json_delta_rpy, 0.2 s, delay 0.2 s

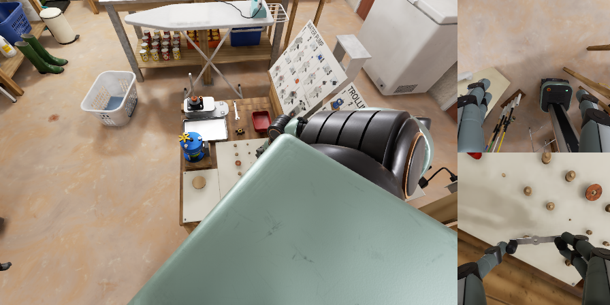R 256 -512 891, 0 0 -100, 99 -15 0, 80, tips 0 -49 145, 12 50 147, -12 47 146. L 551 336 1086, 0 0 -100, 0 -100 0, 126, tips 0 75 145, 12 -74 147, -12 -74 147. Base. Head -50 57. Camera 97 -55 1674, 35 -42 -84, -76 -64 0

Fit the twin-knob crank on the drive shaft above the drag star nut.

{"right": {"position": {"x": 40.5, "y": 22.4, "z": 21.7}, "rotation": {"roll": 0.0, "pitch": 0.1, "yaw": -4.4}, "grip": 0.52}}
